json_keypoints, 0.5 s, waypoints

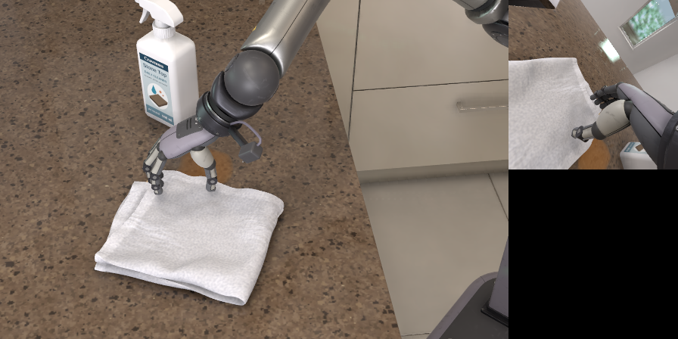R 580 -396 60, 0 0 -100, 64 -77 0, 59, tips 13 4 105, 18 76 106, 3 75 105, -10 76 102. Camera 1166 227 891, -56 -47 -69, -63 77 -1
{"arm": {"points": [579.6, -396.2, 180.1, 554.4, -365.9, 60.0, 605.5, -426.7, 60.2], "thumb": [12.8, 3.6, 104.8], "index": [17.7, 75.9, 105.6], "middle": [3.4, 75.4, 105.3], "ring": [-10.4, 76.4, 102.2]}}

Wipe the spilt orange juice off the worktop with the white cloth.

{"arm": {"points": [579.2, -395.7, 166.0, 553.9, -365.3, 45.9, 605.1, -426.3, 46.1], "thumb": [12.8, 3.5, 104.7], "index": [17.6, 76.1, 105.6], "middle": [3.4, 74.9, 105.3], "ring": [-10.5, 76.3, 102.3]}}
